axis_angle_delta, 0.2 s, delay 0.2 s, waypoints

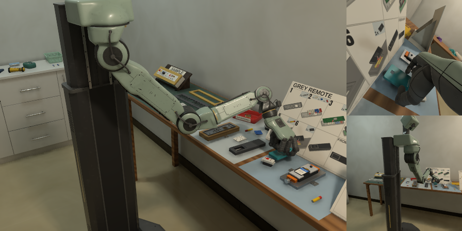R 425 582 28, 0 0 -100, 100 -6 0, 28, tips 22 23 130, 22 88 131, 8 53 78, -13 50 69. Base. Camera 1145 -464 737, -76 51 -40, 57 82 -3

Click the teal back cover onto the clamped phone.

position: 1.1 -0.4 4.4; rotation: -0.10 -0.11 0.99 0.6; gripper: 1.3; thumb: 0.1 1.9 -0.6; index: 0.3 -1.8 -0.7; middle: 0.0 0.1 -0.2; ring: 0.0 0.1 -0.2
base: 0.0 0.0 0.0
